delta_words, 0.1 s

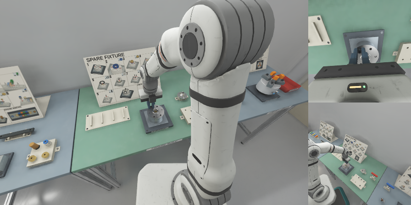R -18 550 445, 0 100 -1, 96 0 29, 12. Camera 1489, 0 76 65, 100 0 0

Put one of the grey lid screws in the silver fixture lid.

R right 0 tipaway 0 close 5
